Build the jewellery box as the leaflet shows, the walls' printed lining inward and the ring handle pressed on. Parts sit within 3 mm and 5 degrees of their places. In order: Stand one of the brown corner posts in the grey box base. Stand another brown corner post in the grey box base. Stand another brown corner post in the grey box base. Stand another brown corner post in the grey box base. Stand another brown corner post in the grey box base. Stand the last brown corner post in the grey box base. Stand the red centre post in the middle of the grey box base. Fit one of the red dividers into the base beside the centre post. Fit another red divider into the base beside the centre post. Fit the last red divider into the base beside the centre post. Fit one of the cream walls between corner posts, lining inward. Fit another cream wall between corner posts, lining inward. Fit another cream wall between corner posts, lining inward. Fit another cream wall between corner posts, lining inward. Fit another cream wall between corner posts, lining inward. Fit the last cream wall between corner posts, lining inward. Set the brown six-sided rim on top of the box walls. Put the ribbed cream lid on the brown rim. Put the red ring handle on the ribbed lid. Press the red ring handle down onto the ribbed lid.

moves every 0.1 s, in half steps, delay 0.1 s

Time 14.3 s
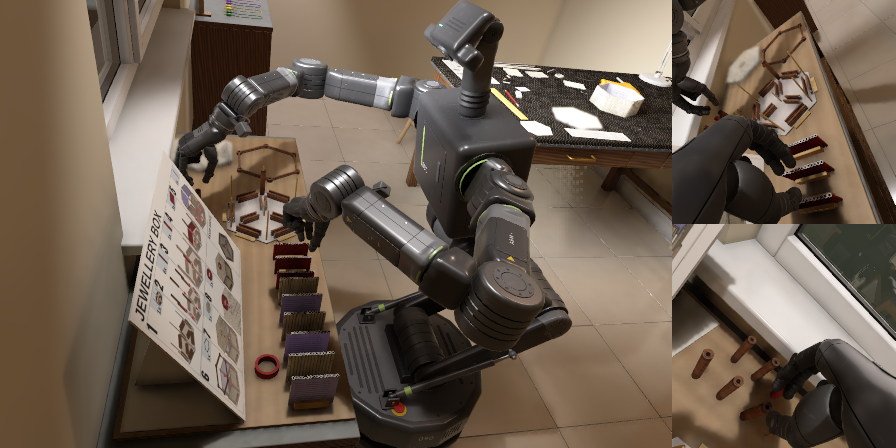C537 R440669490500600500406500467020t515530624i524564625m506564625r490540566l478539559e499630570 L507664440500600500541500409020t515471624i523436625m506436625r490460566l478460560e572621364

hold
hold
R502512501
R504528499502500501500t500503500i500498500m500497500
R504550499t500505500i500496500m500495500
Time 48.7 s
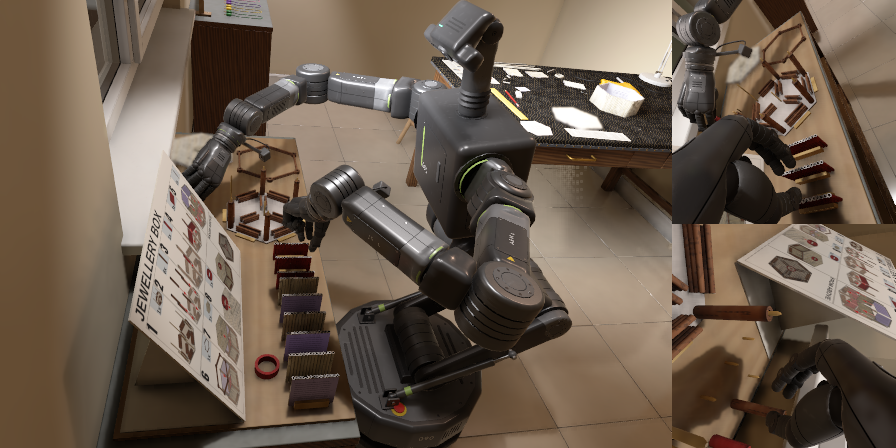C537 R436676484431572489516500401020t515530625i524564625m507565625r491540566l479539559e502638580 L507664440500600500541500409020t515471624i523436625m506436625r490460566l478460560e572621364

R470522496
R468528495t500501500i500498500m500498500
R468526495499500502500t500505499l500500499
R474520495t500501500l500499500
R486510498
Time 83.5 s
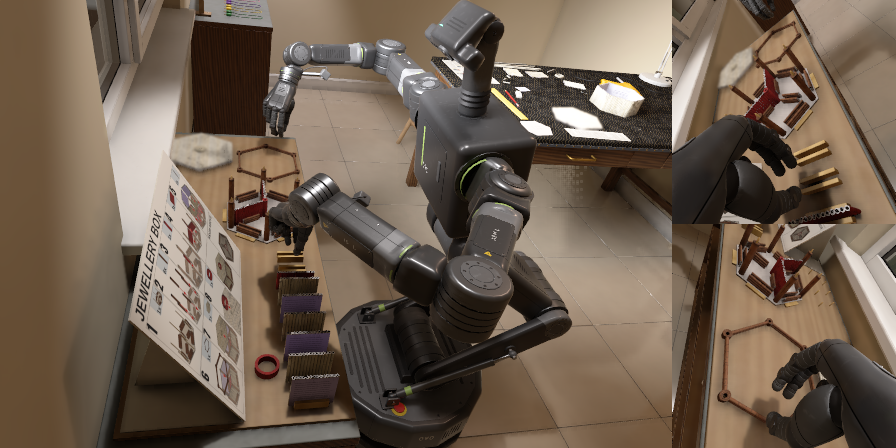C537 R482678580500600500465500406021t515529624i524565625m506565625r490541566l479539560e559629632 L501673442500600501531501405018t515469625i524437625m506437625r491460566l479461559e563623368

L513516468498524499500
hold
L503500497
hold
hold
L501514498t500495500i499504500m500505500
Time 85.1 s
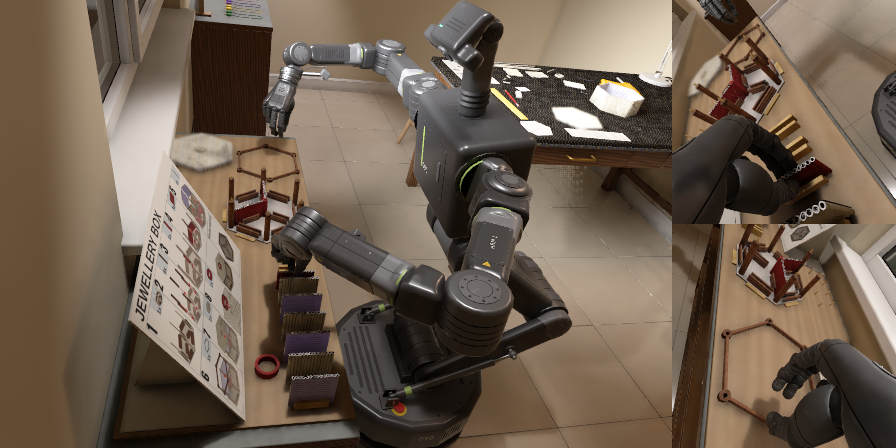C537 R482678580500600500465500406021t515529624i524565625m506565625r490541566l479539560e559629632 L503685436500600499517500401003t515462625i523444625m507444625r490460566l479461559e565629366

L502488499t500492498m499505498r500500497
L502468499r500500497l500500498
L499442510502504501500i500504499l501499498
L494422529500510500500r500500497l501499498e471468515
L490410551500516500500e449460527
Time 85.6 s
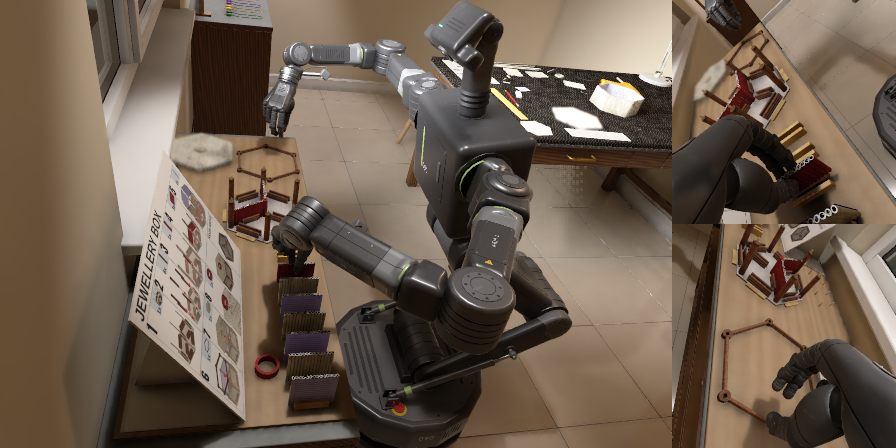C537 R482677580500600500465500406021t515529624i524565625m506565625r490541566l479539560e559629632 L502676439500600500514500401002t515461625i524444625m506444626r491460561l479460555e563626367

L485406569500520500500r500499498l500499498e436458536
L484416583500524500500e422464549
L480432594500526500500e415468560
L477454606500526500500r499499499e412470571
L478476612500524500500
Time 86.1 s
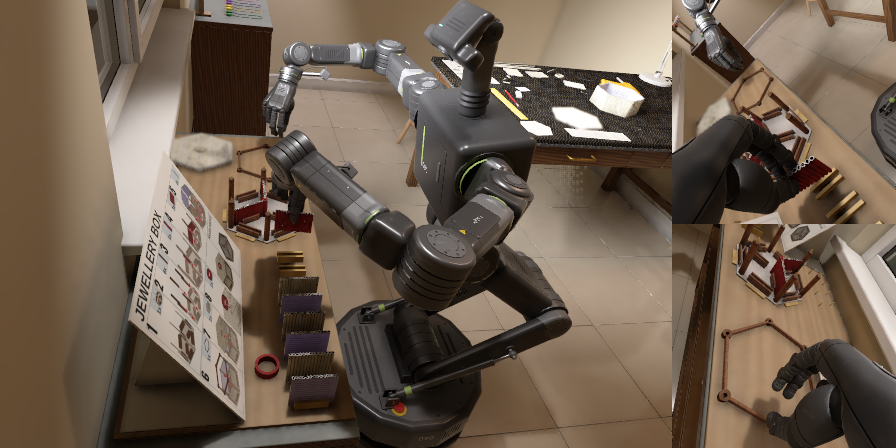C537 R482678580500600500465500406021t515529624i524565625m506565625r490541566l479539560e559629632 L498658457500600500496500400002t515461625i524444625m506444626r491459559l479459553e549618376

L478506612500524500500
L479536608500526500500
L478562596500526500500e432528583
L482578580499526502500e444536576
L488578559501522502500e461538558
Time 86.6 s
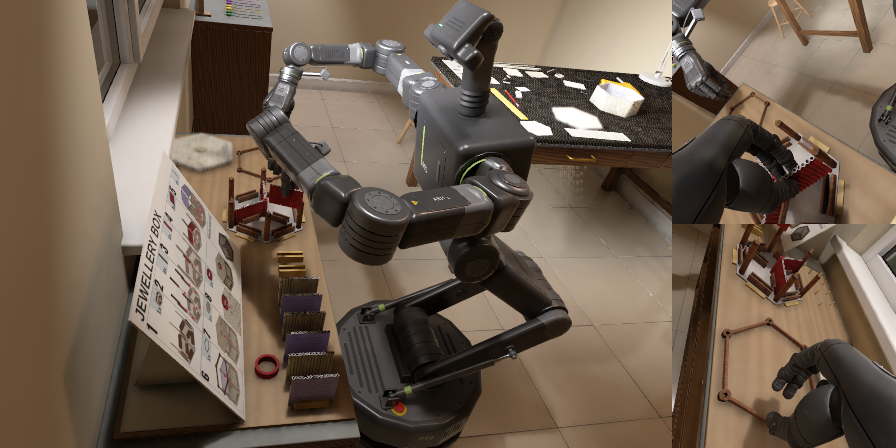C537 R482678580500600500465500406021t515529624i524565625m506565625r490541566l479539560e560629632 L492667485500600498472499404002t515461625i524444625m506444626r490459558l479459553e527620401

L494564538501516502500
L499540520502508501500
hold
hold
hold
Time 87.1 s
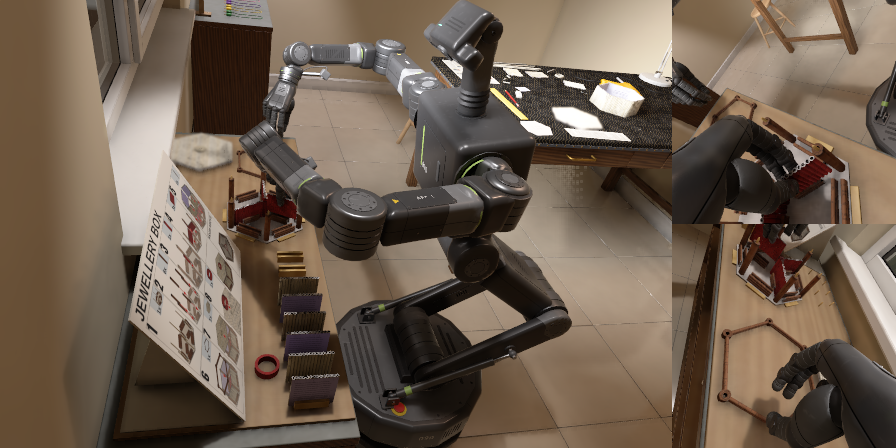C537 R482678580500600500465500406021t515529624i524565625m506565625r490541566l479539560e560629632 L491677491500600499465499406002t515461625i524444625m506444626r490459558l479459553e523625406

hold
L501500498500502500500
L502506501502506499500
L501510502504508499500
L503508505502506499500
L505504505
L507506506
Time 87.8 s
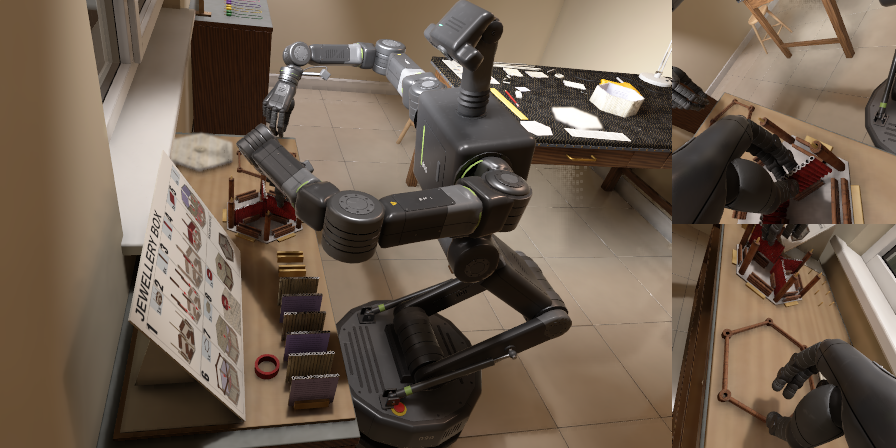C537 R482678580500600500465500406021t515529624i524565625m506565625r490541566l479539560e560629632 L490678491501600501461501408002t515461625i524444625m506444626r490459558l479459553e523628407

L503510503
L502510501
L501510498
L502506499
hold
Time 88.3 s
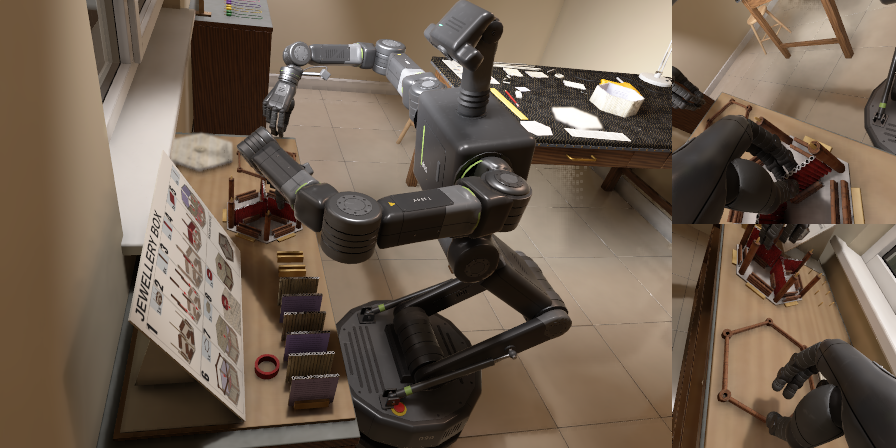C537 R482678580500600500465500406021t515529624i524565625m506565625r490541566l479539560e560629632 L491681492501600501461501408002t515461625i524444625m506444626r490459558l479459553e522629408

hold
L502504499
L502512499t501494498m500503499
L502514499t500498500i500501500m500501500
L502508499t500501500i500499500m500499500
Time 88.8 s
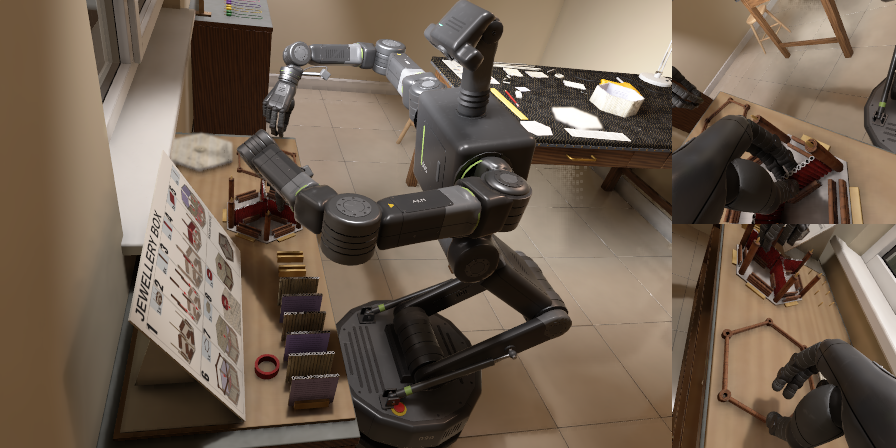C537 R482678580500600500465500406021t515529624i524565625m506565625r490541566l479539560e560629632 L491683492501600501461501408003t515462625i524444625m506444626r490459558l479459553e522630408

Lt500501500i500498500m500499500
Lt500502500i500498500m500498500
Lt500502500i500497500m500497500
Lt500506500i500495500m500494500r500500501l500500501
L501498498t500509499i500492500m500492499r500502503l500502503
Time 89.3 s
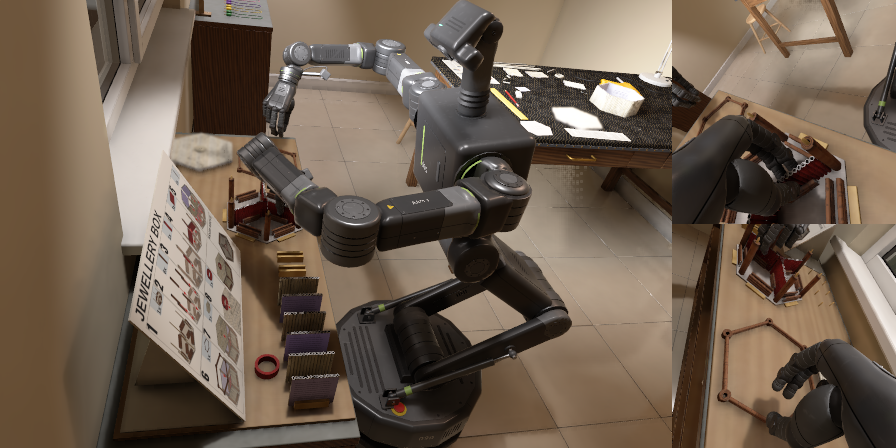C537 R482678580500600500465500406021t515529624i524565625m506565625r490541566l479539560e560629632 L491684492501600501461501408009t515465625i524441626m506441626r490459558l479459553e522631408

Lt500507499i500494500l501503503
Lr500502503l501502503
Lr500500502l501501502
L502488499t500496500i500502500m500501500r500499504l500499504
L502472499t501492498i499504499m500503499r500498502l500499501
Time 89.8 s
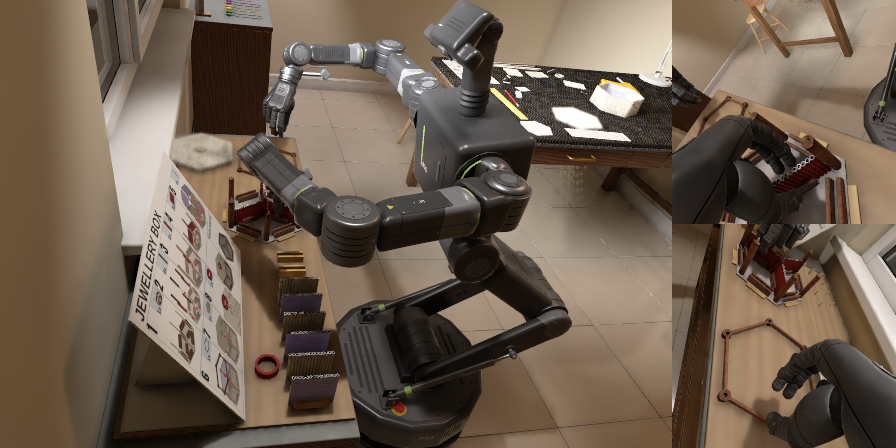C537 R482678580500600500465500406021t515529624i524565625m506565625r490541566l479539560e560629632 L491684492501600501461501408023t515472624i524434626m506434625r490461562l479462556e522631408

L502448499t500499500i500501500m501500500r500499503l500499502e500470500
L502426499t500497499i499502499m500502499r500499500l500499500e502458499
L505424481500496500500t499503501i500500501m500501501r500500501l500500501e511458484
L514442448500488500500t500499500i500501500m500501500e528470452
L519468414500480500500t500496500i500502500m500501500r500500498l500500498e546482421
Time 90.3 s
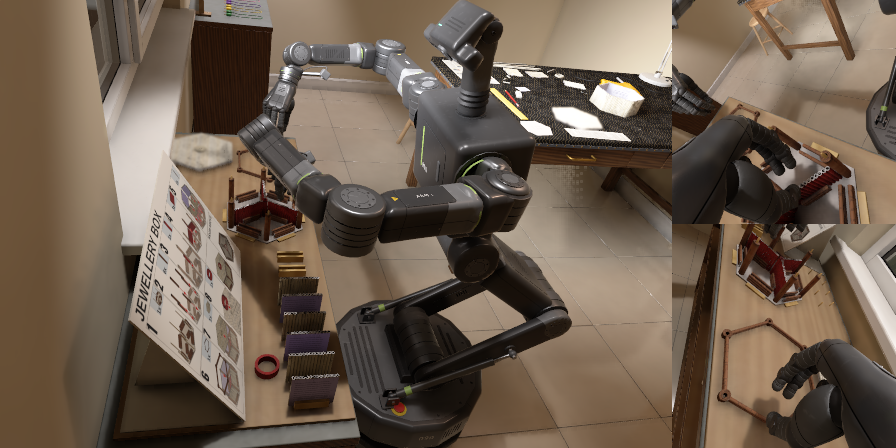C537 R482678580500600500465500406021t515529624i524565625m506565625r490541566l479539560e560629632 L491672492501600501462501408016t515468624i523437625m506436624r490459565l478460559e523624407

L525486395500476500500t500501500i501500500m500500501r500500501l500500501e561492407
L524494388500474500500i500499500m500500501r500500501e569498407
L524498388500472500500l501500501e576500411
L524498388498472499500l501500500e583502417
L527498387498474499500e584502428
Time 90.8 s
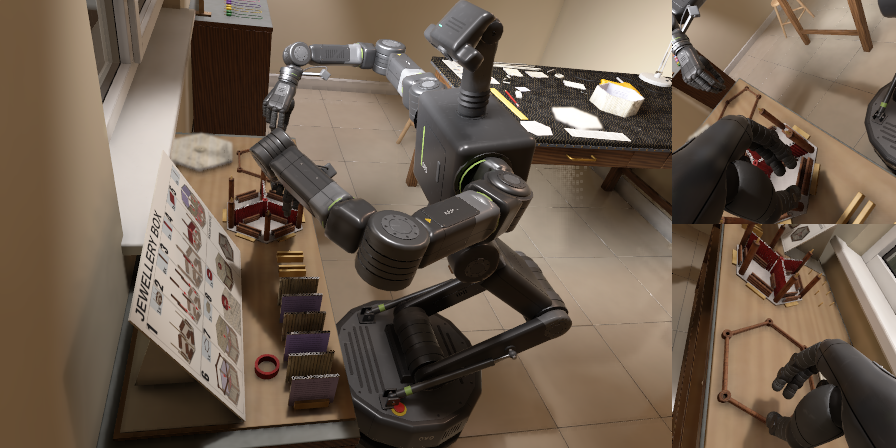C537 R482678580500600500465500406021t515529624i524565625m506565625r490541566l479539560e560629632 L496668468500600501481501402017t515469624i524437625m506437626r490460566l478461560e538622385

L527498387498474499500e589504433
L527502387498474499500e591506440
L524504390498474499500e591508448
L523508392500474500500e591508456
L521508408500478500500e577508467
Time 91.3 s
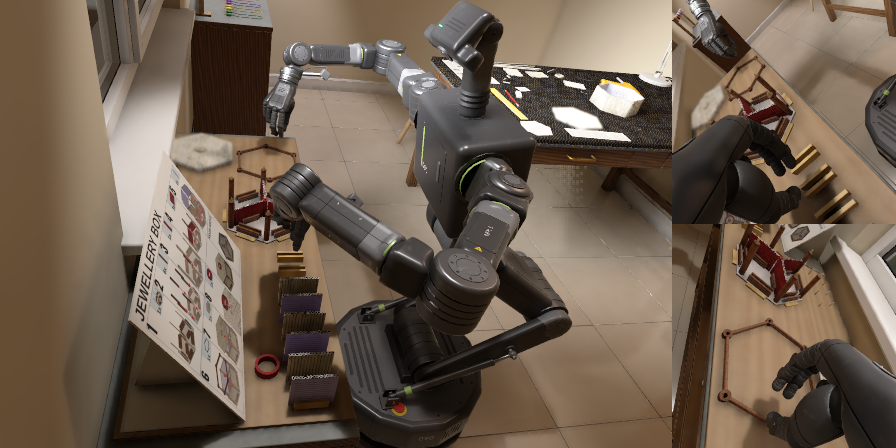C537 R482678580500600500465500406021t515529624i524565625m506565625r490541566l479539560e560629632 L502668440500600500504500400018t515469624i524437625m506437626r490460566l479461559e560623369

L517508432498482499500e556512478
L509506461498490499500e532508488
R500498500 L503502482
hold
hold
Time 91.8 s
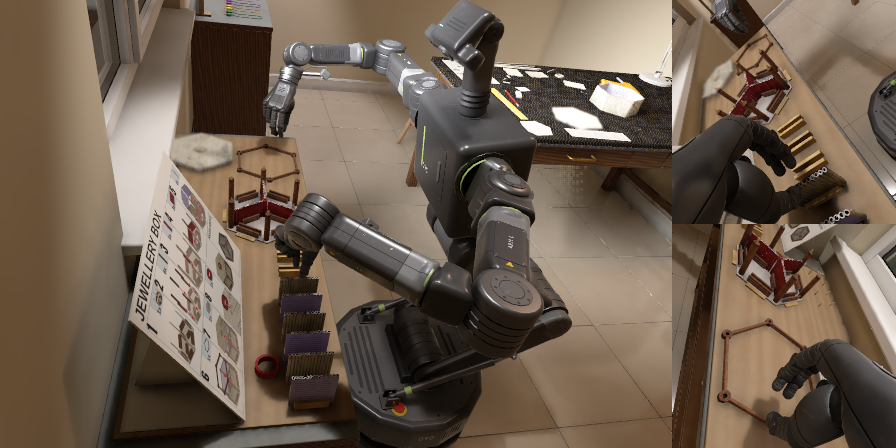C537 R482677580500600500465500406021t515529624i524565625m506565625r490541566l479539560e559629632 L505670425500600500517500401018t515469624i524437625m506437626r490460566l479461559e573625364

hold
L502518499t500499500i500502500m500504499
L502540499t500496500i500505500m500506499
L502554499m500506500
L502550499i500505500m500505500
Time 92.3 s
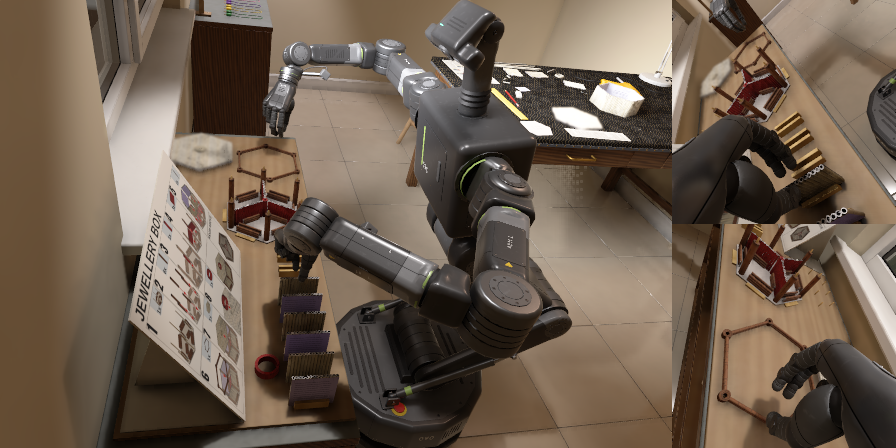C537 R482678580500600500465500406021t515529624i524565625m506565625r490541566l479539560e559629632 L505674425500600500517500401014t515468624i524438625m506440625r490460566l479461559e573626364

L502534499t500497500i500505500m500505500
Lt500497500i500505500m500505500
Lt500497500i500505500m500505500
Lt500501500i500503500m500501500
Lt501495498i499502499m499502498r500500499l500500499
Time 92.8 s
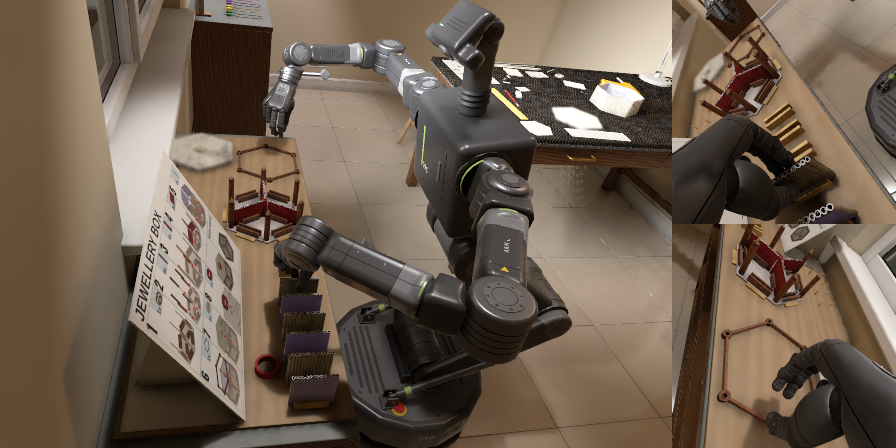C537 R482678580500600500465500406021t515529624i524565625m506565625r490541566l479539560e559629632 L505681425500600500517500401004t515465624i524446626m507446626r490460566l479461559e573628364

Lt501493498r500500497l500500497
Lt501491498i500502499m500503499
L502488501t500493498i500503499m500504499r500500497
L502470501r500500497l501500498
L492456514502504501500l501499498
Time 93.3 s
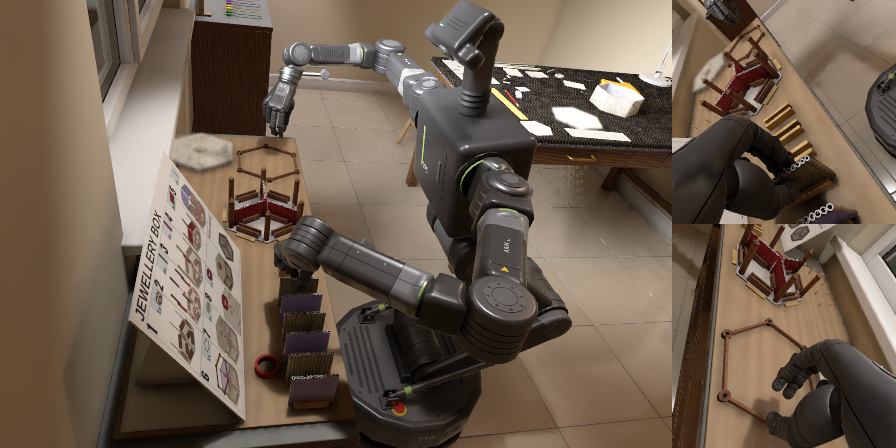C537 R482678580500600500465500406021t515529624i524565625m506565625r490541566l479539560e559629632 L505680425500600500517500401003t515464624i524446626m506446626r490460563l479461557e573628364

L474458541500512500500r500500497l500499498e450482517
L456468569500522500500e414480534
L443482588498528499500r500499498l500499498e393482551
L438492597500530500500
L437498601499530502500
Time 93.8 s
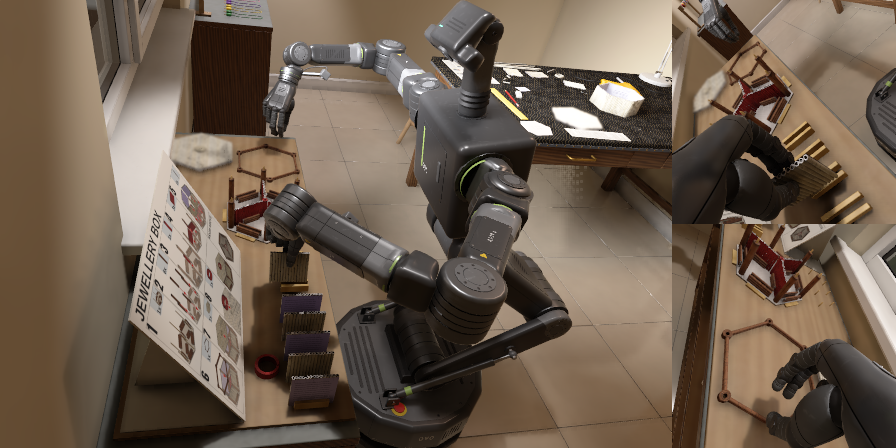C537 R482677580500600500465500406021t515529624i524565625m506565625r490541566l479539560e559629632 L497672437500600500504500400003t515464624i524446625m506447626r490459559l479460554e558624370

L437498601499530502500
L438498599499530502500e400498593
L438498599500530500500e405496605
L439498595499528502500
L449498581499524502500
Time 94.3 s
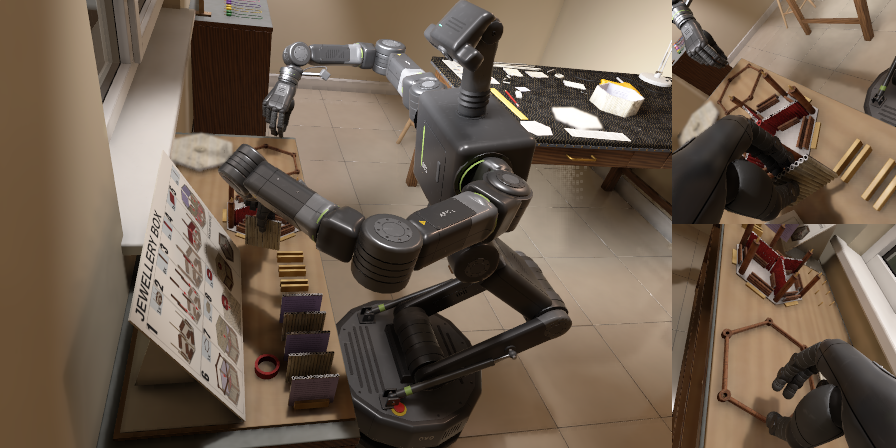C537 R482678580500600500465500406021t515529624i524565625m506565625r490541566l479539560e560629632 L481672462500600499478499402003t515464624i524446625m506447626r490459559l479459553e532624391

L463498560499520502500
L478496535499512502500
L492498514
L499498502
hold
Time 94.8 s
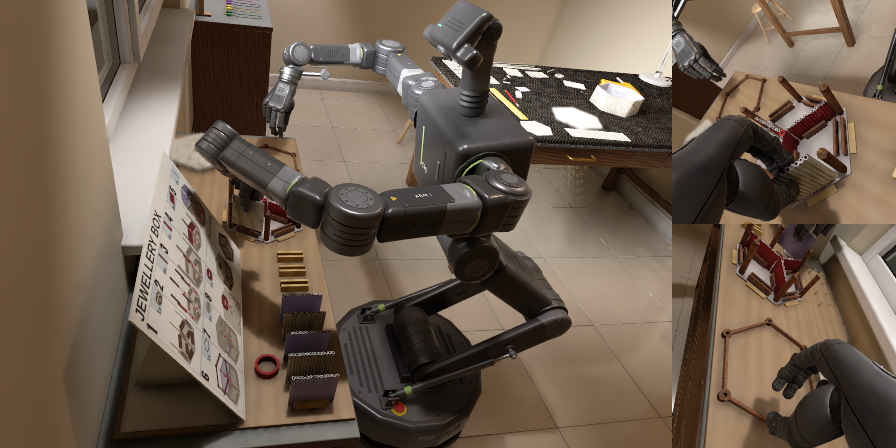C537 R482678580500600500465500406021t515529624i524565625m506565625r490541566l479539560e560629632 L472672475499600498464498407003t515464624i524446625m506447626r490459559l479459553e522625409

L502498499
hold
L504502501504502501500
L503506503508504500500
L505508504510504501500
L505506505508502502500
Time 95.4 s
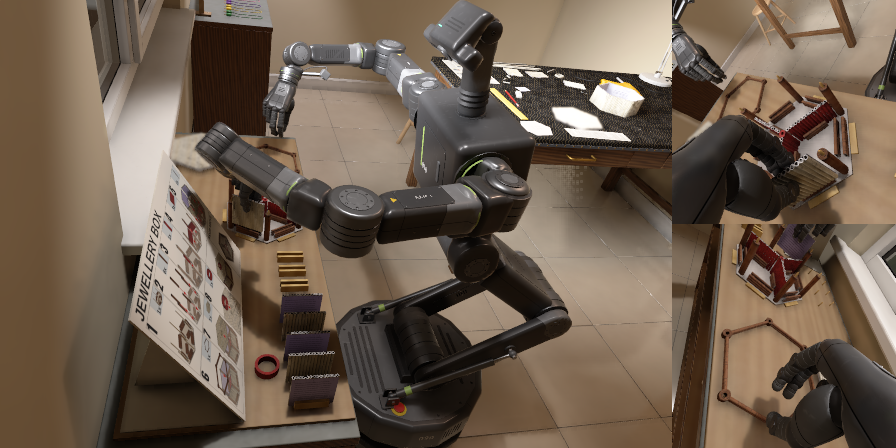C537 R482678580500600500465500406021t515529624i524565625m506565625r490541566l479539560e560629632 L472673476499600501464500407003t515464624i524446625m506447626r490459559l479459553e522626408

L504504507
L504506507
L505508504
L504510499
L502510499
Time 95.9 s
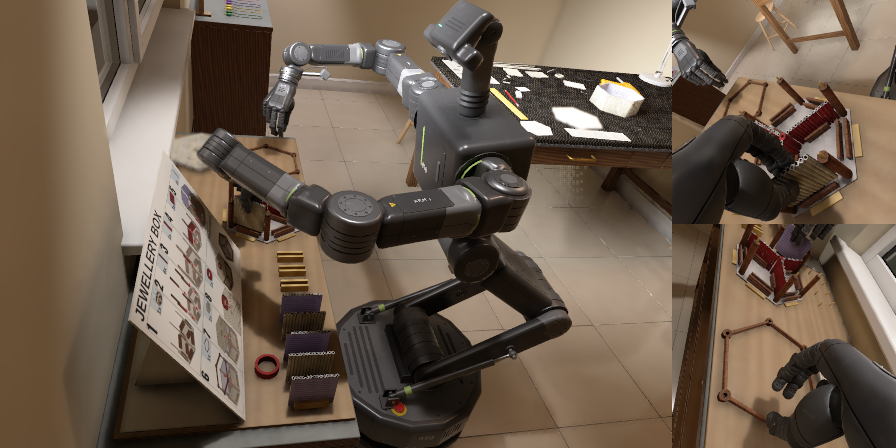C537 R482678580500600500465500406021t515529624i524565625m506565625r490541566l479539560e560629632 L473676478498600504463503407003t515464624i524446625m506447626r490459559l479459553e522629408

L502508499e496498505
hold
hold
hold
L501506498
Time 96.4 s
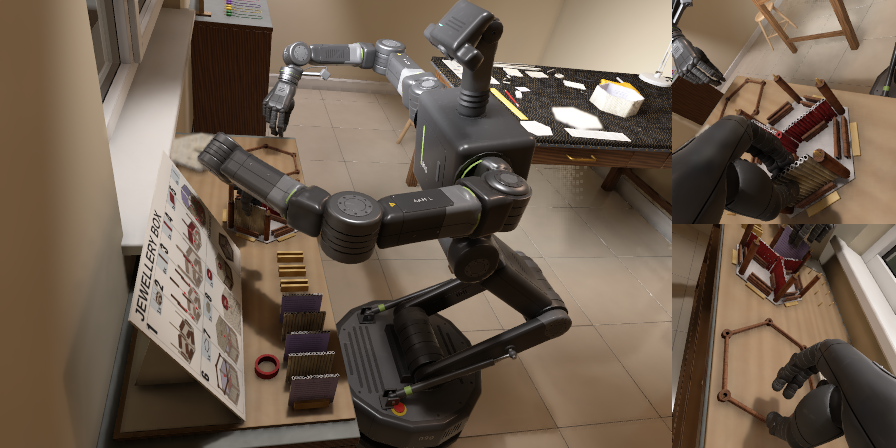C537 R482678580500600500465500406021t515529624i524565625m506565625r490541566l479539560e560629632 L473677478498600504463503407003t515464624i524446625m506447626r490459559l479459553e522629408

L501512498t500496499i499502499
L502512499t500498500i500501500m500501500
L502506499t500501500i500499500m500499500
L502502499t500501500i500498500m500498500
Lt500502500i500498500m500498500
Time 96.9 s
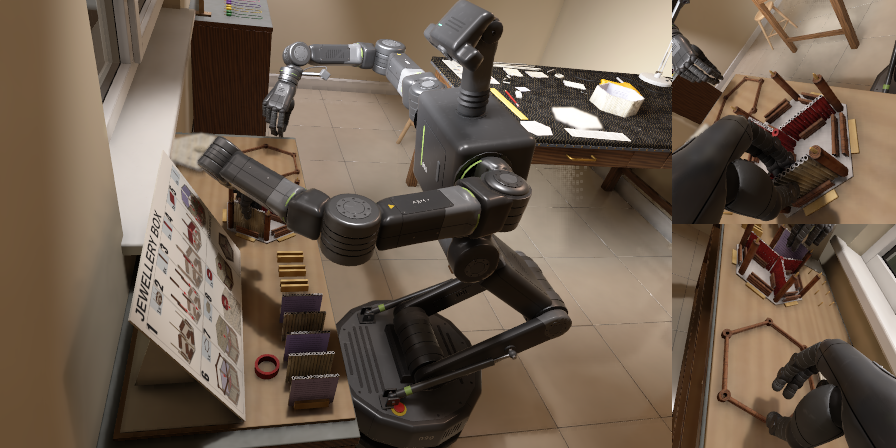C537 R482678580500600500465500406021t515529624i524565625m506565625r490541566l479539560e560629632 L473679478498600504463503407004t515465624i524446626m506446626r490459559l479459553e522630408

Lt500502500i500497500m500497500
Lt500506500i500493500m500493500r500500501l500500501
Lt500507500i500490500m500490499r500500503l500501504
Lt500505500i500492500r500500504
Lt500502500l500500503
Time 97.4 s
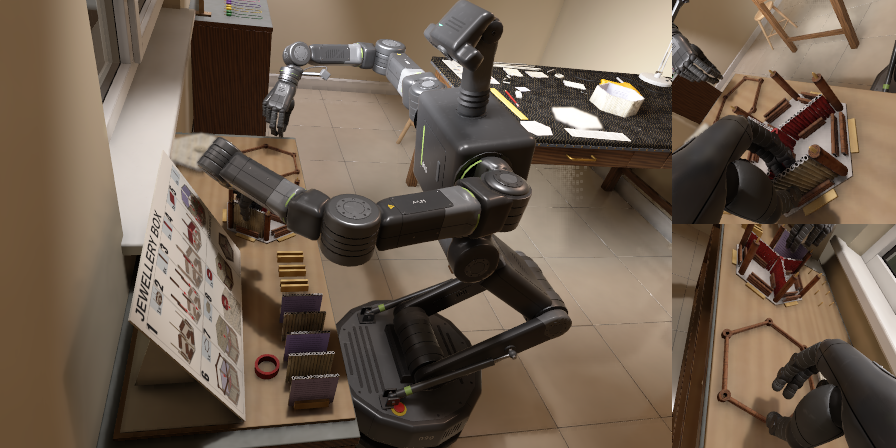C537 R482678580500600500465500406021t515529624i524565625m506565625r490541566l479539560e560629632 L473680478498600504463503407017t515471624i524439625m506439626r490459560l479459554e522630408

Ll500500502
Lr499500502
L502488499t500497500i500501500r500501503l500501502
L502470499t501493499i499503499m500503499r500501501l501501500
L502444499t500499500i500501500m500501500r500501502l501501501
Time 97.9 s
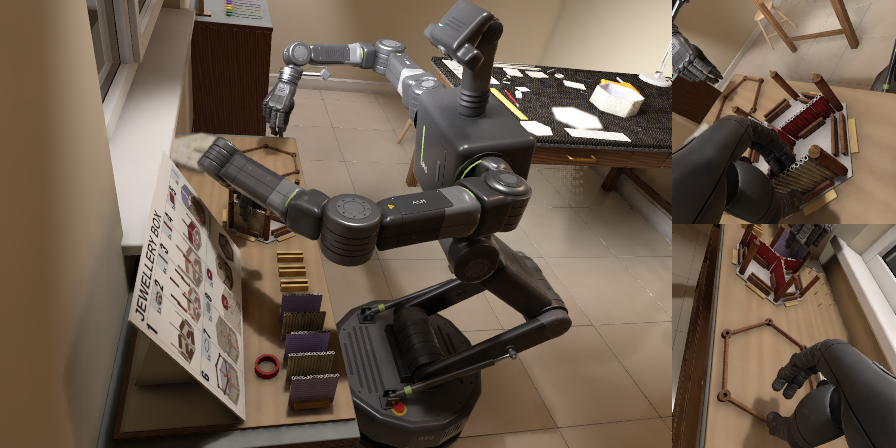C537 R482678580500600500465500406021t515529624i524565625m506565625r490541566l479539560e560629632 L473679478498600504463503407023t515472624i524434625m506434625r490459564l478460558e522630408

L502422499500498500500t500496499i500503499m500502499r500500499l501500500
L512422478500492500500t500501501i500501501m500501501r500500501l500500501e512458478
L532448443499484498500t500499500i500501500m500501500e536466437
L550476410499478498500t500496499i500501500m500502500r500500498l500500498e557482406
L555490397499474498500t500501500i501500500m500500501r500500501l500500501e572494397
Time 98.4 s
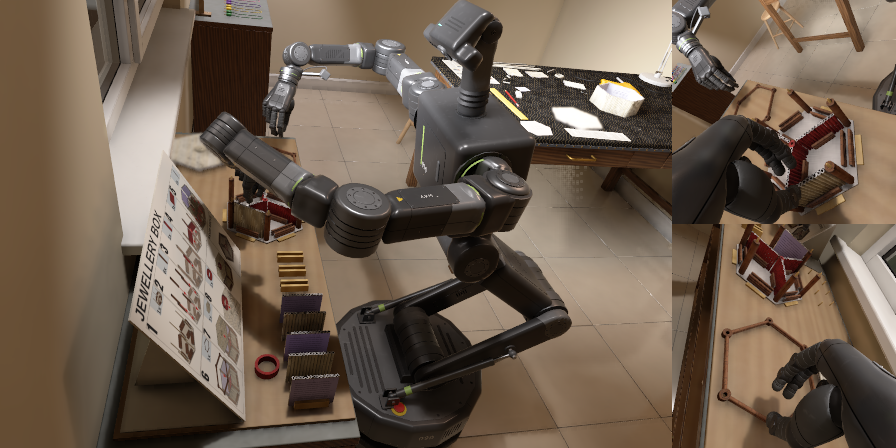C537 R482678581500600500465500406021t515529624i524565625m506565625r490541566l479539560e560629632 L476664471499600503469503405016t515468624i524437625m506437625r490460566l479461559e528622397

L558494396500474500500i500499500m500500501r500500501l500500501e581498400
L558498396498476499500i500499500m500499500e585502409
L557500397499476498500e589504419
L557500397499476498500e592504428
L558500396499476498500e597504435
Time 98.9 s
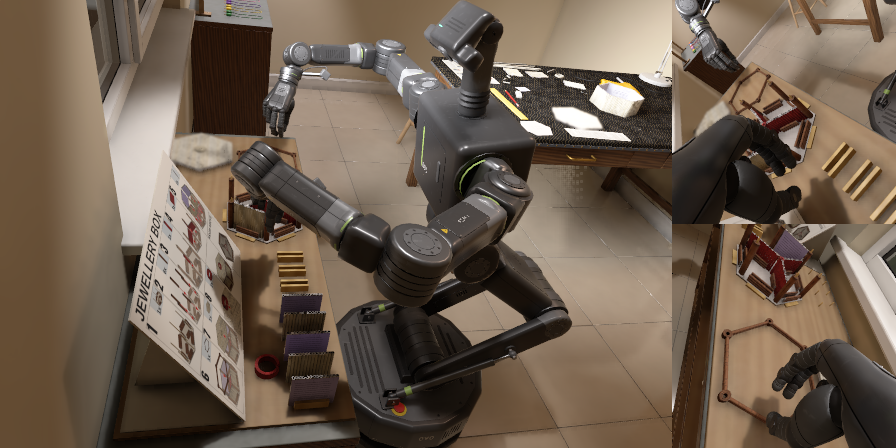C537 R482678580500600500465500406021t515529624i524565625m506565625r490541566l479539560e560629632 L489664448499600502488502401018t515469624i524437625m506437625r490460566l479461560e545622379

L558506394498476499500e601506443
L555514399497476497500
L554522403497476497500
L546524417499480498500
L534520437498486499500
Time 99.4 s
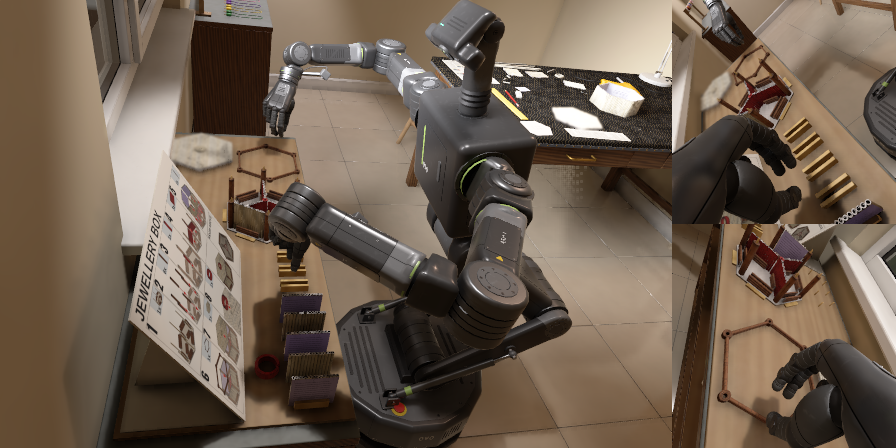C537 R482678580500600500465500406021t515529624i524565625m506565625r490541566l479539560e559629632 L502666423500600500509500400018t515469624i524437625m506437625r490460566l479461560e570624365

L520514464498492499500
L511506484
L503500497500498500500
hold
hold
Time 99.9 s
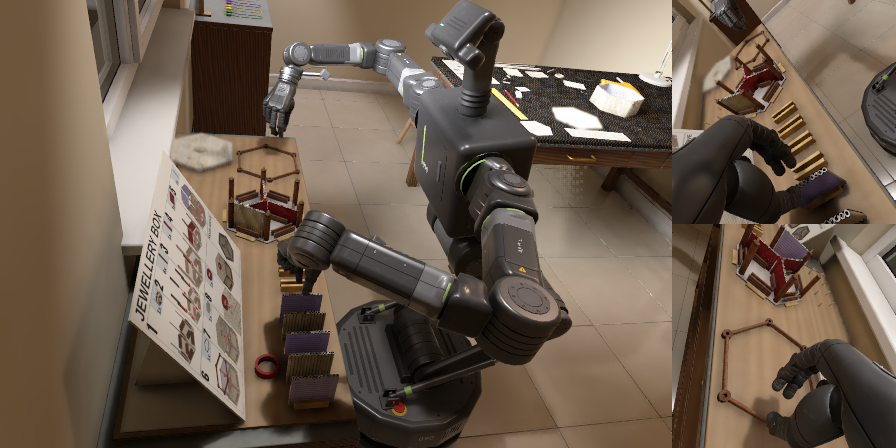C537 R482678580500600500465500406021t515529624i524565625m506565625r490541566l479539560e559629632 L507670414500600500517500401018t515469624i524437625m506437625r490460566l479461560e579626362

L501510498t500498500i500502500m500502500
L501524498t500495500i500504500m500504500
L501538498i500504500m500504500
L501542498t500496500i500504500m500505500
L501538498t500496500i500504500m500505500
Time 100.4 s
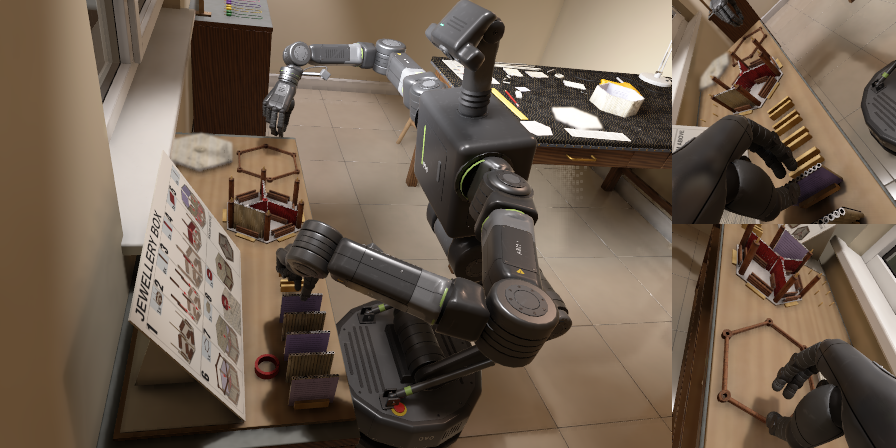C537 R482678580500600500465500406021t515529624i524565625m506565625r490541566l479539560e559629632 L506675414500600500517500401010t515465624i524440625m506440625r490460566l479461560e579627362

L502530499t500496500i500505500m500505500
L502518499t500496500i500505500m500505500
Lt500501500i500505500m500499500
Lt500496498i499501499m500501499
Lt501492497i499502498m500503498r500500497l500500498
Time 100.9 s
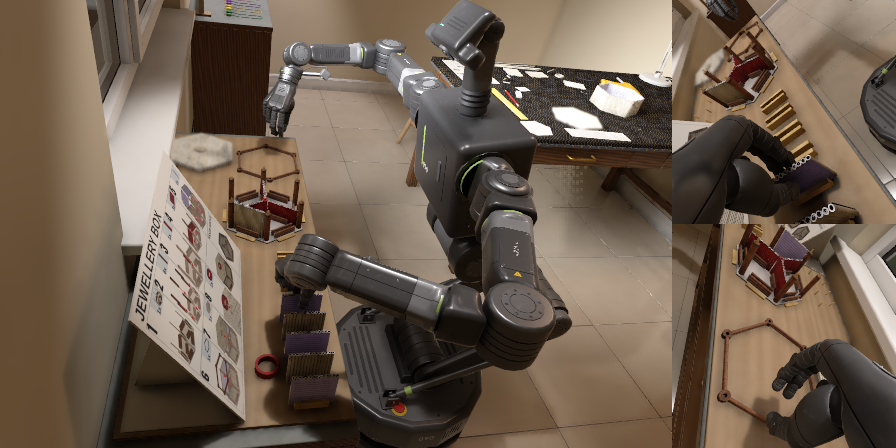C537 R482678580500600500465500406021t515529624i524565625m506565625r490541566l479539560e559629632 L506681414500600500517500401004t515464625i524446626m506444625r490460566l479461560e579629362

Li499501499l501500497
Lr500500497
Li499503499m499503499r500500497l501499497
L500488500r500500497
L500468500r500500497l500500498
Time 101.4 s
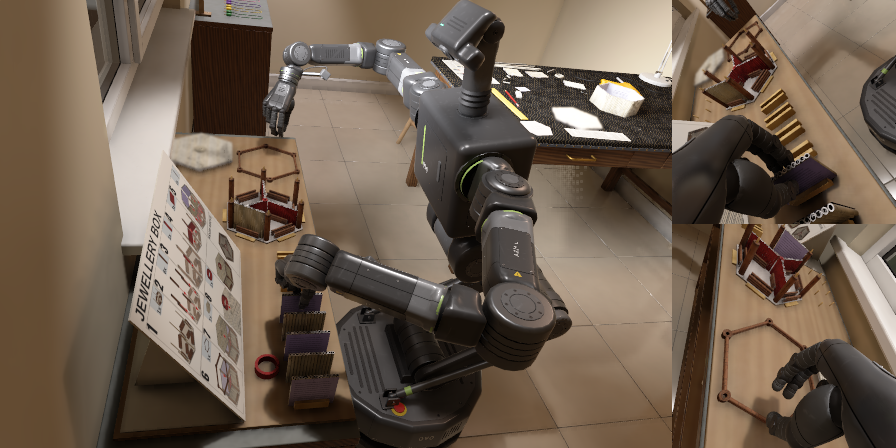C537 R482678580500600500465500406021t515529624i524565625m506565625r490541566l479539560e559629632 L506680414500600500517500401003t515462624i523445625m506445625r490460561l479460556e579629362

L492446512502492501500r500499498l500500498e496480501
L481430532502478501500
L468422557500464500500
L457422573500454500500r499499499l500499499
L448426583500446500500
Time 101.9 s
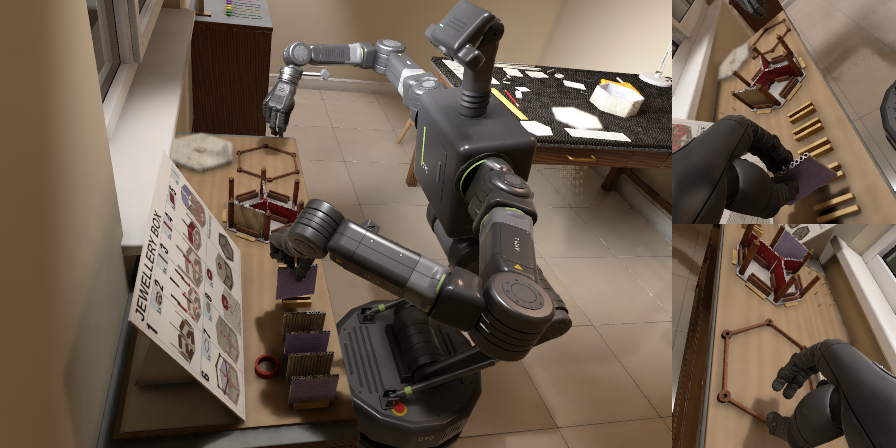C537 R482678580500600500465500406021t515529624i524565625m506565625r490541566l479539560e559629632 L502666421500600500533500406003t515462624i523444625m506445625r490459559l479460554e576625363

L445434588500442500500e441452525
L443444594500442500500
L442456598501442502500
L439472601502442501500
L436484603502442501500e408446570
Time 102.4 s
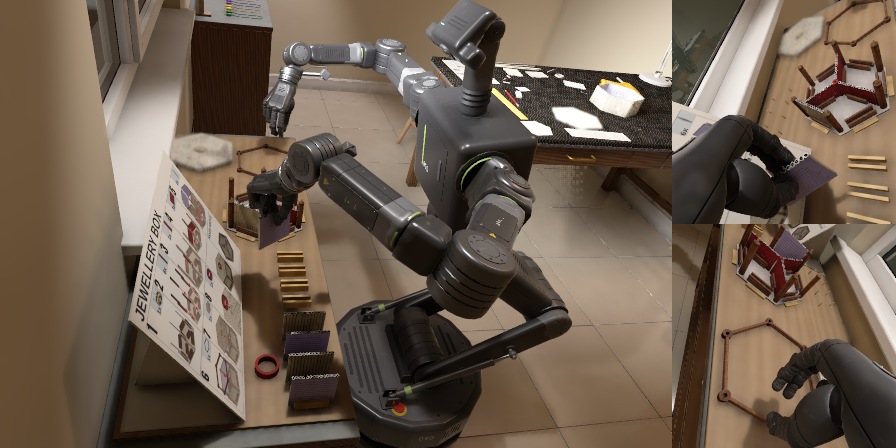C537 R482678580500600500465500406021t515529624i524565625m506565625r490541566l479539560e559629632 L487653444500600500573500432003t515462624i523444625m506445625r490458559l478459553e560614370

L434492604500442500500e404446586
L436498603499444502500e408448599
L436498605499444502500e411454612
L437500601500444500500t500494498r500499499e417466622
L436498603502444501500e423472637
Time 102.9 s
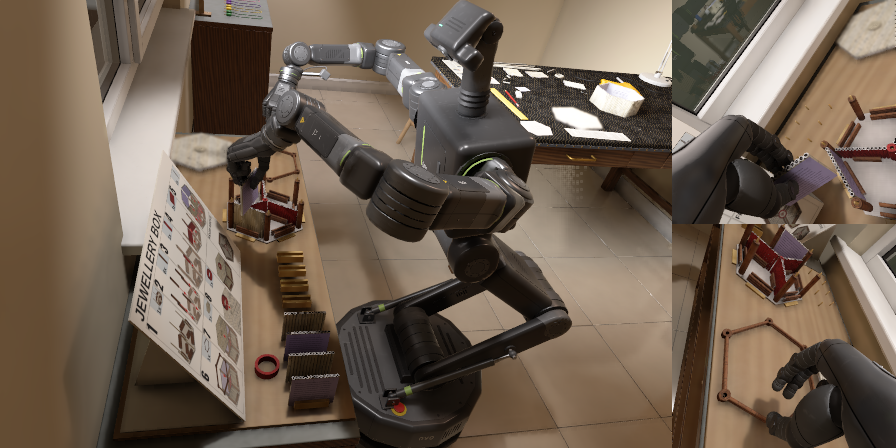C537 R482678580500600500465500406021t515529624i524565625m506565625r490541566l479539560e559629632 L471652470501600500596499473003t515462624i523444625m506445625r490458559l478459553e538601392

L437502601500444500500e433482645
L445516588499450502500e446496637
L456538569499462502500e458516609
L472560540499476502500e471532569
L489574518502488501500e477538537
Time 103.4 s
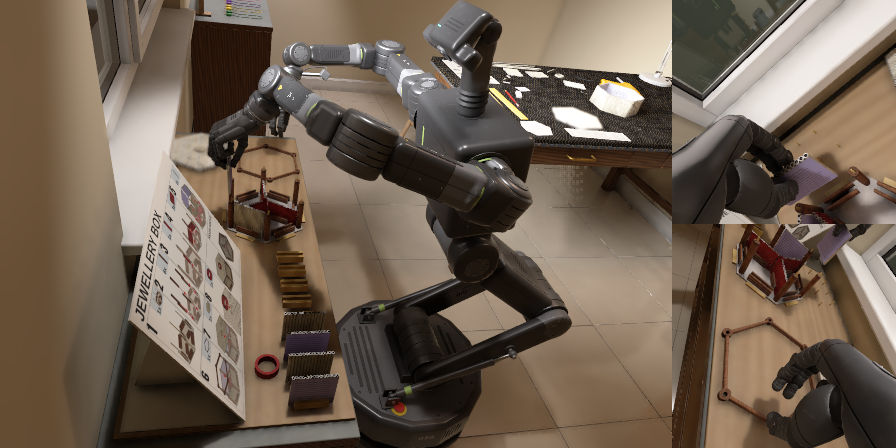C537 R482678581500600500465500406021t515529624i524565625m506565625r490541566l479539560e559630632 L457657492501600499599499512003t515462624i523444625m506445625r490458558l478459553e523599424

L499576504e483538516
L502566499500498500500
L502544499
hold
hold
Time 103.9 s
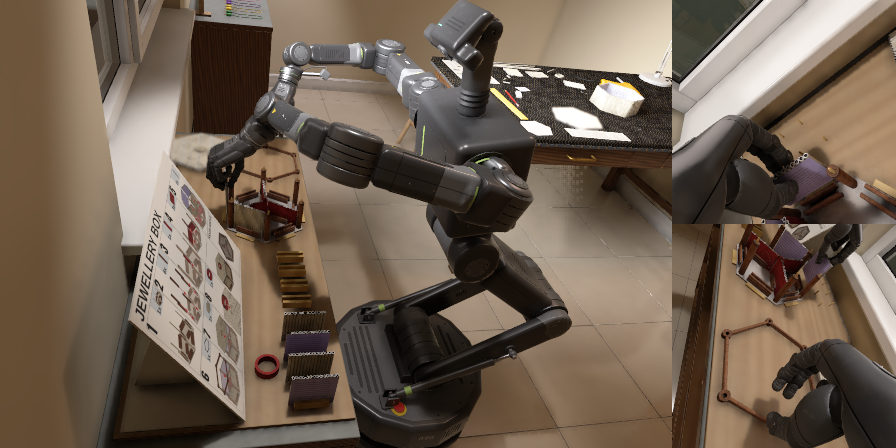C537 R482678580500600500465500406021t515529624i524565625m506565625r490541566l479539560e560629632 L456672493501600500599499516003t515462624i523445625m506445625r490458558l478459553e519607429

hold
hold
Lt500495499m500504498
hold
hold
L503498497
